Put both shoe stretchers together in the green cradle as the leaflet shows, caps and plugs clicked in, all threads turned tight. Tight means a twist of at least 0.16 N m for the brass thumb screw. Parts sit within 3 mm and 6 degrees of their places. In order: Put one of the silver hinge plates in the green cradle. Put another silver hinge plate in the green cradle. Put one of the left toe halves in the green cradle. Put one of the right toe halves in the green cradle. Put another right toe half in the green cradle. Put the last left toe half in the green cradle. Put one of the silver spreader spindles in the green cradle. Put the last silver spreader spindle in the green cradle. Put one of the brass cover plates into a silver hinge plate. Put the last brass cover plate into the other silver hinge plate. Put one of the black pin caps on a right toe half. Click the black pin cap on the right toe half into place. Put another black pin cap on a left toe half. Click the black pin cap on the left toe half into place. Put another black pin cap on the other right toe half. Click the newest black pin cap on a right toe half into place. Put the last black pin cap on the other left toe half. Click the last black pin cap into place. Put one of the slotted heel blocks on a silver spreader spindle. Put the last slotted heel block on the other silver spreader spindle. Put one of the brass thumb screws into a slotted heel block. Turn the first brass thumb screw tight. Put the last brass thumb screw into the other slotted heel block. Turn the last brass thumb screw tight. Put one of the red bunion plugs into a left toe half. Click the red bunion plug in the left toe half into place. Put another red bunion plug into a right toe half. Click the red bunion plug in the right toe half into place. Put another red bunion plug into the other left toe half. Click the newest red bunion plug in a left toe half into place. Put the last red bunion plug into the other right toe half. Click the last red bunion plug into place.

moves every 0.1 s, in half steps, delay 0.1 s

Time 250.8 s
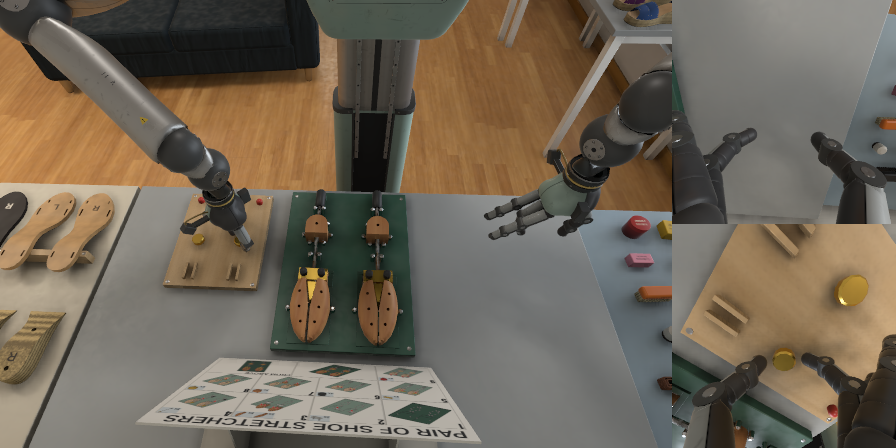C556 R438693370501600501434500575039t500471645i523603629m500528647r477598633e385575395 L595663352499600500600501497062t500541645i523398629m500461646r477398629e653557386

R500504502
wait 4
Rm500499501
Rt500499501
hold
hold
R500502502t500501500m500498500
R500498502t500505500m500495500
hold
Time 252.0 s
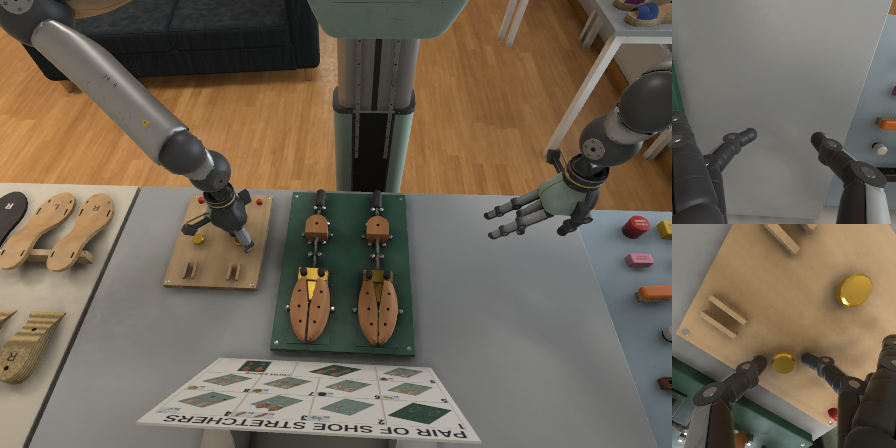C556 R438693370501600501434500575038t500471645i523603629m500527647r477598633e385575395 L596663353499600500600501497062t500541645i523398629m500461646r477398629e653557386

Rt500506500m500495500
Rt500505500m500495500
R500498504t500505500m500495500
Rt500505500m500495500
Rt500503499m500496499
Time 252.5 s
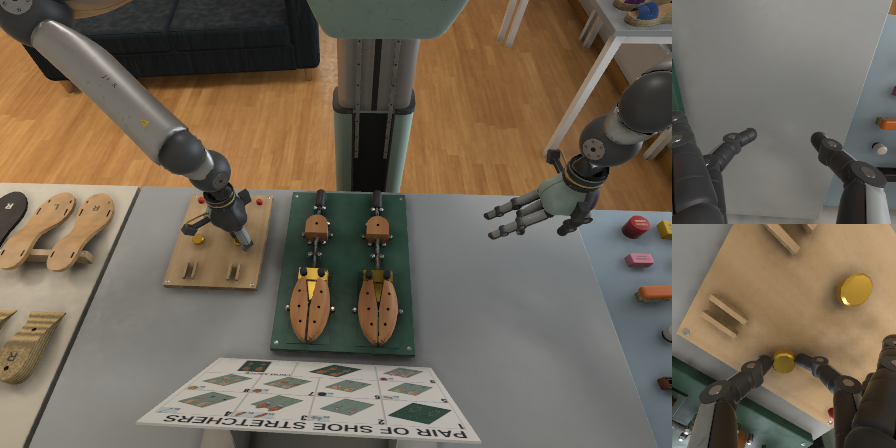C556 R438693370501600501434500575025t500478645i523603629m500521647r477598633e385574395 L595663353499600500600501497062t500541645i523398629m500461646r477398629e653557386

Rt500507497i500496503m500489496r500502498
Rt500512496i500494505m500482493r500499501
Rt500513495i500494505m500480492r500496503
R500496502t500513495i500494505m500480492r500495504
R500482502i500494505r500494504
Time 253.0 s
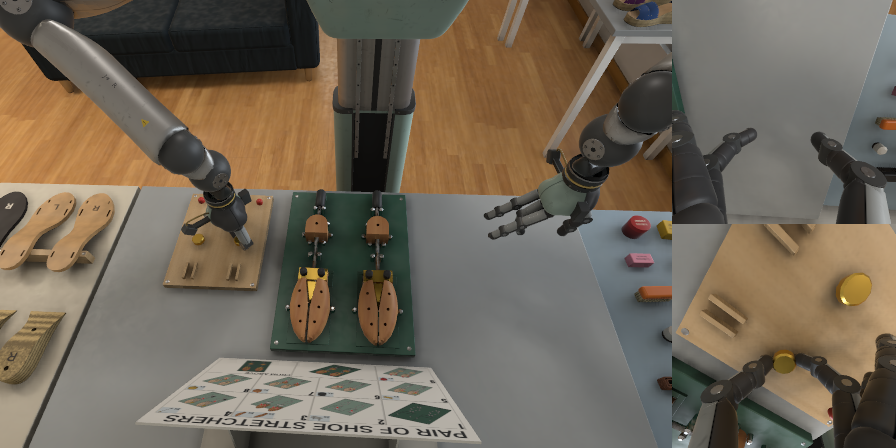C556 R438693370501600501434500575022t500479645i523597634m500519646r477595636e385574395 L595663352499600500600501497062t500541645i523398629m500461646r477398629e653557386

R500466502i500493505r500494504
R502452502i500493504
R504442501500496500500i500493504r500495503
R513436504500484500500i500493504r500495503
R525432505500468500500i500493504r500495503
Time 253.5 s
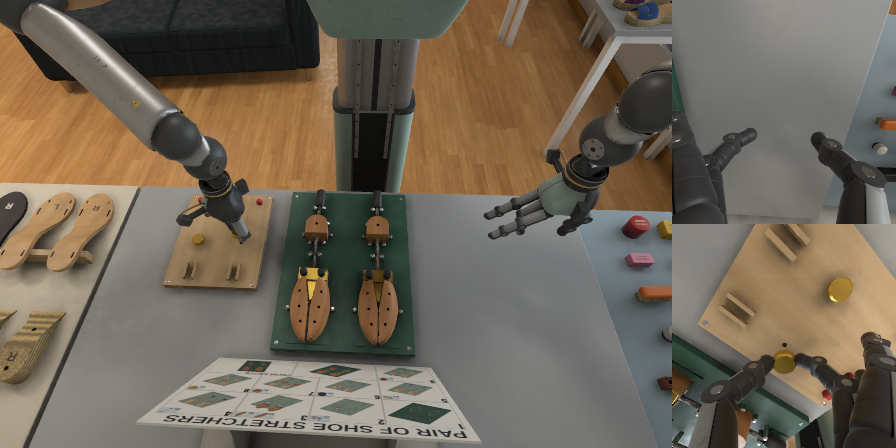C556 R439681370501600500432501573022t500480645i523587640m500519646r477587641e382569398 L595663353499600500600501497062t500541645i523398629m500461646r477398629e653557386

R543442507500448502500i500493504r500496502e516474464
R558452509500430502500e526478446
R564470510500422500500e535486441
R566484512500420500500i500498501r500498501e543498438
R566492512500420500500e548502436
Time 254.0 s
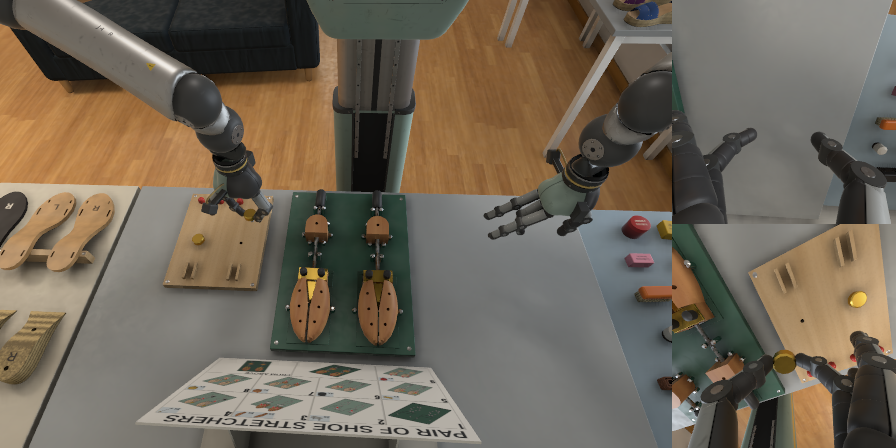C556 R452669372501600500403501523022t500480645i523580645m500519646r477582643e390565385 L596663352499600500600501497062t500541645i523398629m500461646r477398629e653557386

R564498514500420500500e555506437
R562500513500422500500r500498501e557502439
R564498512500420500500
R564498512500422500500
R562500513500422500500
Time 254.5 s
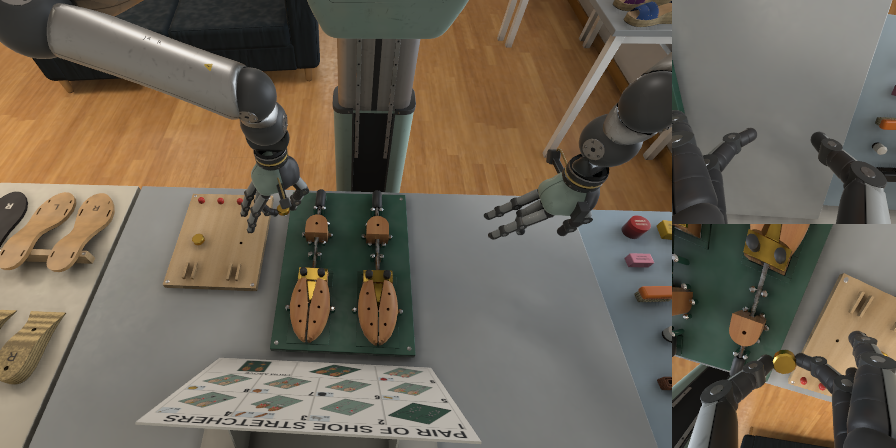C556 R470669374500600501414500449022t500480645i523579645m500519646r477580644e406566368 L596663352499600500600501497062t500541645i523398629m500461646r477398629e653557386

R560508511500424498500
R554518510500434498500
R531528508500458500500
R513530506500482500500
R500518504
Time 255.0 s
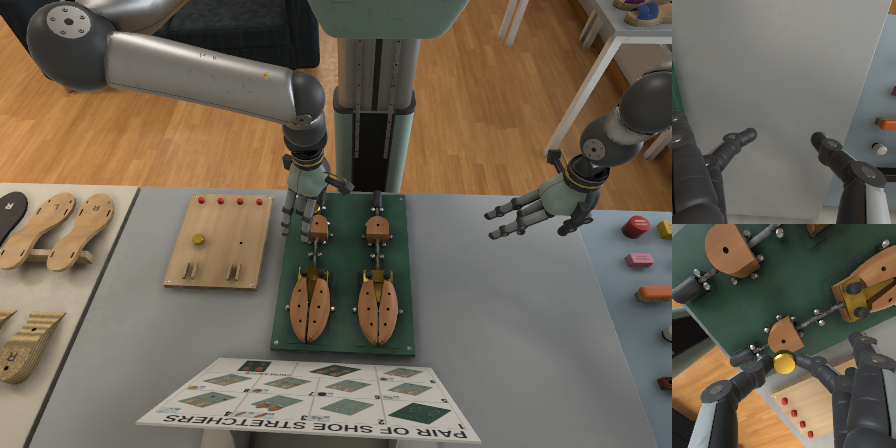C556 R483674376500600501455501411022t500480645i523579645m500519646r477580644e419571360 L596663352499600500600501497062t500541645i523398629m500461646r477398629e653557386

R496506502500500500500
R496498502500500500500
R500498502
hold
hold
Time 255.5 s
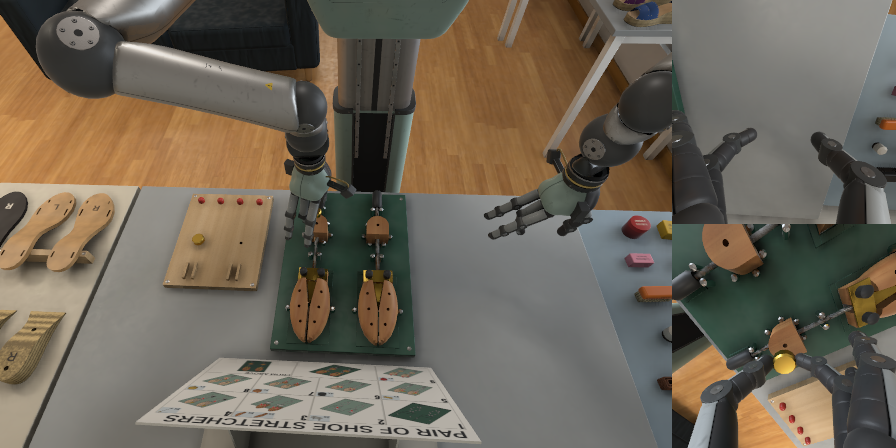C556 R483675376500600501456501410022t500480645i523579645m500519646r477580644e419572360 L596663353499600500600501497062t500541645i523398629m500461646r477398629e653557386

hold
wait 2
R496498502
R494498503
hold
hold
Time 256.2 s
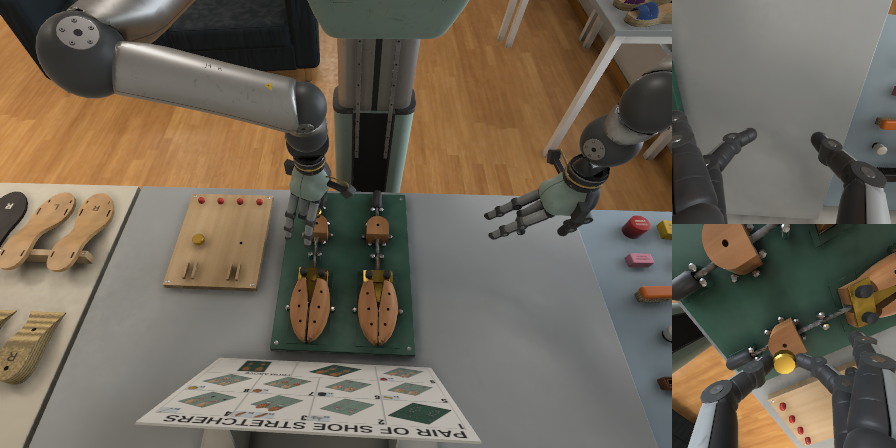C556 R483675376500600501456501410022t500480645i523579645m500519646r477580644e419572361 L596663352499600500600501497062t500541645i523398629m500461646r477398629e653557386

hold
R500510500
R500522500
R500524500
R498518500
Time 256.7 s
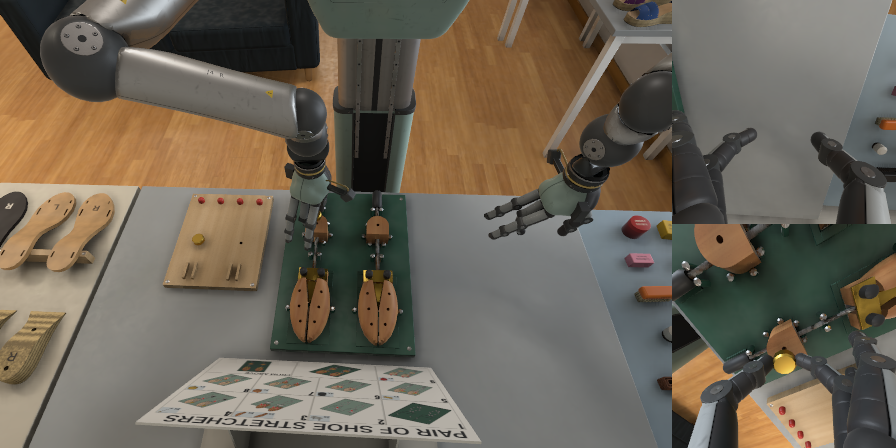C556 R483679376500600501456501410022t500480645i523579645m500519646r477580644e419574361 L596663352499600500600501497062t500541645i523398629m500461646r477398629e653557386

R498508502
hold
hold
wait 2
R498506502
R498512502
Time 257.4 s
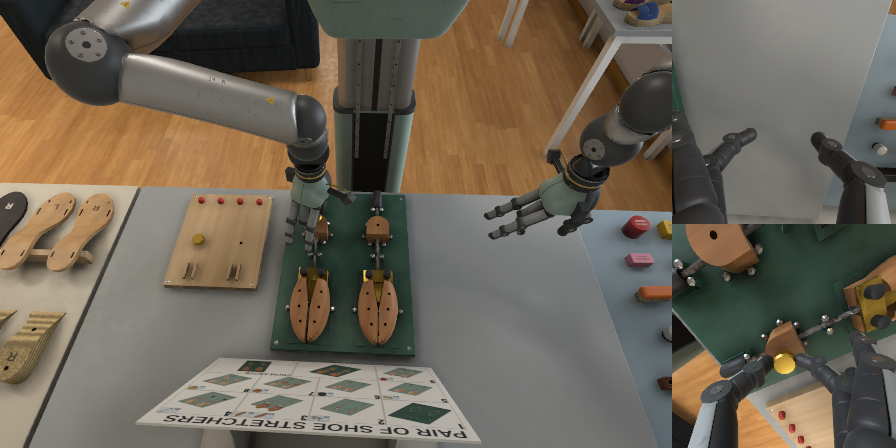C556 R483680376500600501456501410022t500480645i523579645m500519646r477580644e419575361 L596663352499600500600501497062t500541645i523398629m500461646r477398629e653557386

R498508502
R498502502
hold
R498500502
R498500502500504500500
R498500502500522500500
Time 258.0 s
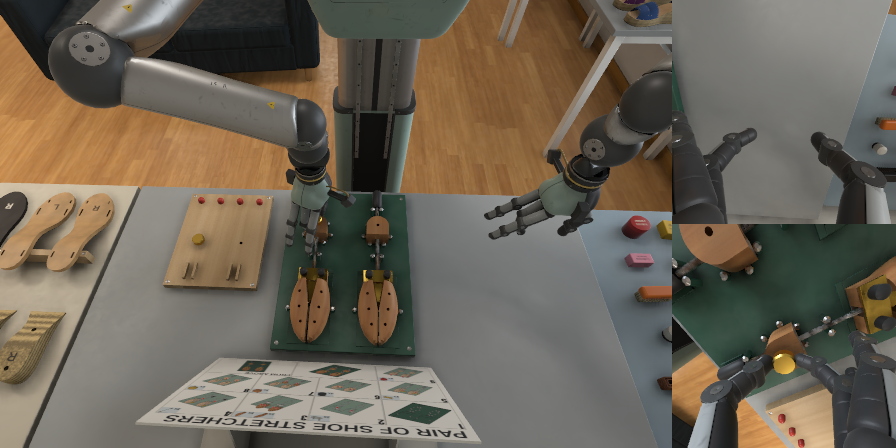C556 R483682376500600501455501410022t500480645i523579645m500519646r477580644e419576361 L596663353499600500600501497062t500541645i523398629m500461646r477398629e653557386

R498500502500546500500e498502500
R496500502500574500500
R496500502500596500500
R498500502500606500500
R498500502500610500500
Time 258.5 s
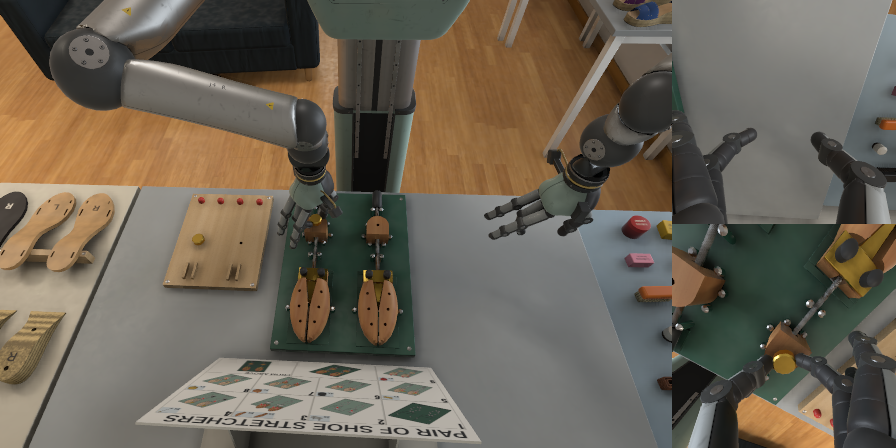C556 R483682376500600501411501455022t500480645i523579645m500519646r477580644e418579363 L596663352499600500600501497062t500541645i523398629m500461646r477398629e653558386

R496500502500610500500e491514509
R496500502500608500500
R496500502500608500500
R496500502500610500500e493512509
R496500502500608500500e498502502
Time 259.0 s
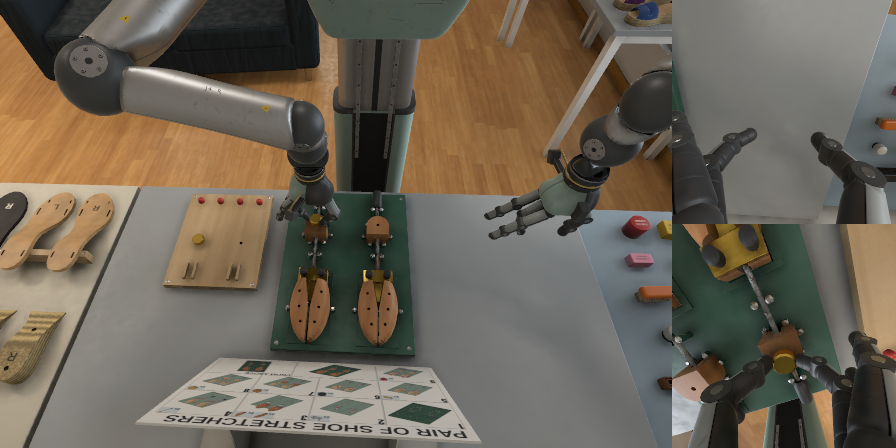C556 R483682376500600502416499555022t500479645i523579645m500519646r477580644e415583365 L596663352499600500600501497062t500541645i523398629m500461646r477398629e653557386

R498500502498608500500e505490493
R496500502500610500500
R496500502500610500500e497506504
R497500504500608500500e500504502
R499500504500608500500e505492495
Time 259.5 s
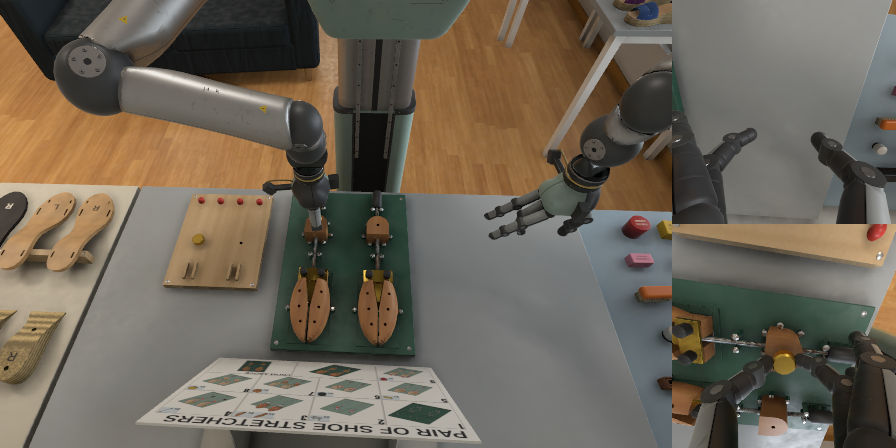C556 R482682376500600501505499600022t500479645i523579645m500519646r477580644e415583365 L596663353499600500600501497062t500541645i523398629m500461646r477398629e653558386

R498500502500610500500
R498500502500608500500e500504502
R499500504500608500500
R499500504500610500500e505492495
R498500502500610500500
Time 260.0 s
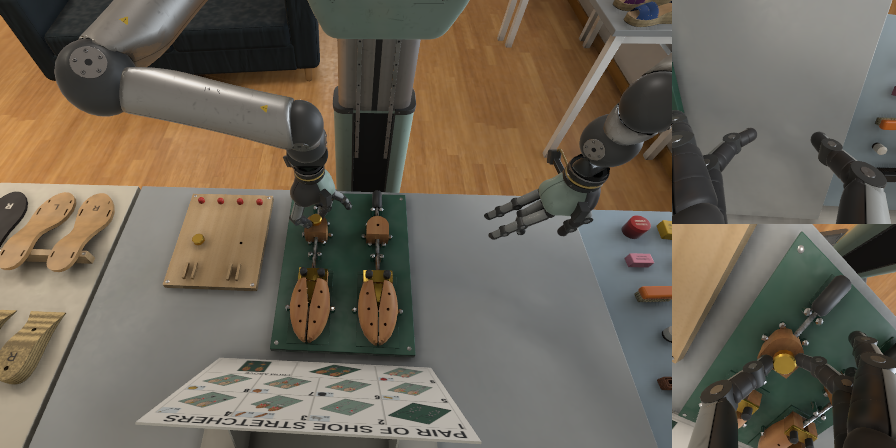C556 R483682377501600501588499547022t500480645i523579645m500519646r477580644e416582365 L596663353499600500600501497062t500541645i523398629m500461646r477398629e653557386

R498500502500610500500e500506502
R499500504500610500500e500504500
R498500502500610500500e507490493
R498500502500608500500
R498500502500606500500e498504502
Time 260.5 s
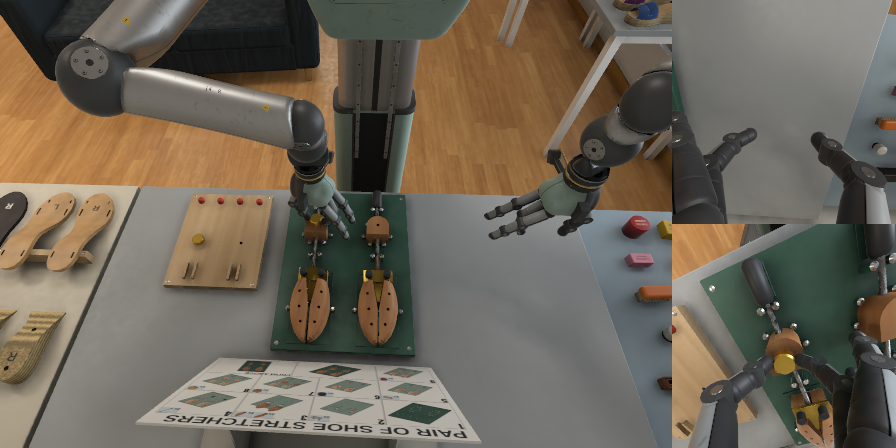C556 R483682376500600501585500447022t500480644i523579645m500519646r477580644e416582365 L596663352499600500600501497062t500541645i523398629m500461646r477398629e653557386

R498500502500584500500
R498500502500562500500
R498500502500534500500
hold
hold
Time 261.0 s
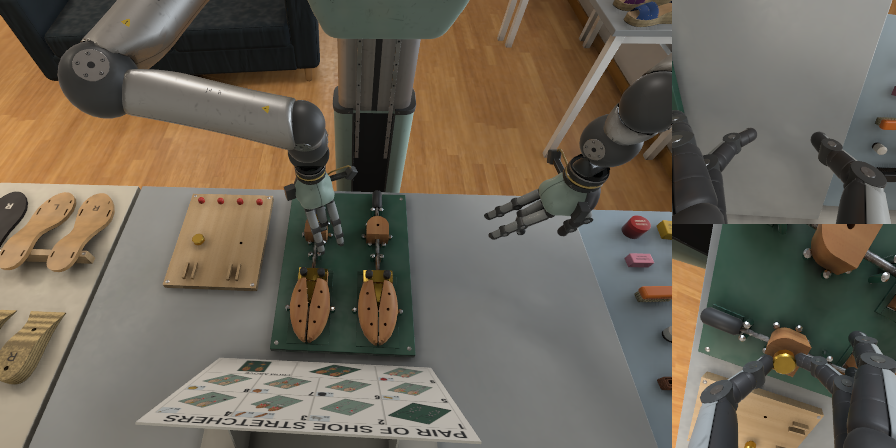C556 R483682376500600501541500409022t500480644i523579645m500519646r477580644e416584365 L596663352499600500600501497062t500541645i523398629m500461646r477398629e653557386

R496496502t500509497m500485494r500499500
R496494500t500503499m500495498
Rt500499500m500500501r500501500
R498498502500498500500m500501500r500501500
R498498502500484500500t500499500
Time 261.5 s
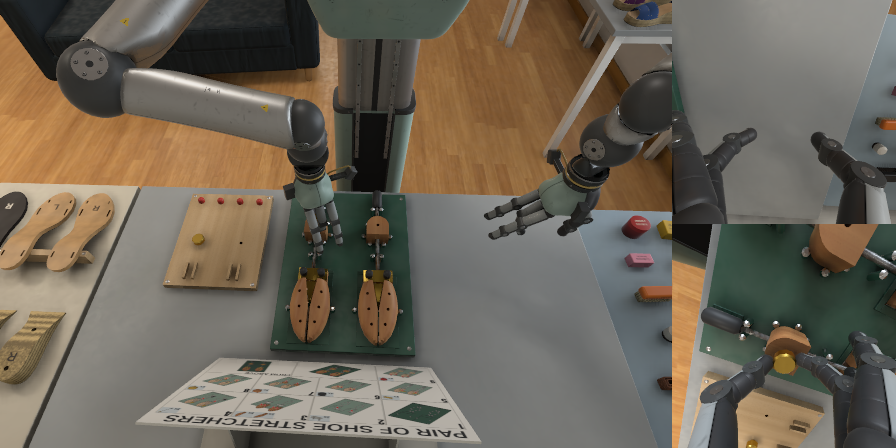C556 R483681376500600501541501409025t500478645i523579645m500521647r477580644e415583365 L596663352499600500600501497062t500541645i523398629m500461646r477398629e653557386

R498498502500464500500t500499500m500500499
R500498502500432500500t500497500m500502500
R500498502500404500500t500494500i500508496m500505500r500507496e507486491
R498498500500390500500i500514492r500512493
R498498500500388500500t500497500i500514492m500503500r500513492
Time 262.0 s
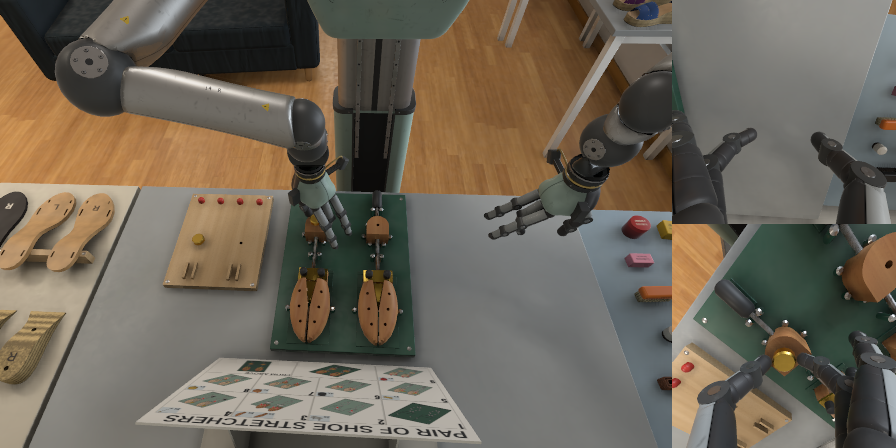C556 R483681376500600501585500448032t500474645i523583643m500524647r477583643e416581364 L596663352499600500600501497062t500541645i523398629m500461646r477398629e653557386

R500500502500390500500i500512492r500512492e509484491
R498500502500390500500i500509493r500510493
R498500502500388500500i500508493r500508493
R498498502500390500500i500506494e507482491
R498498502500388500500i500507494r500504496
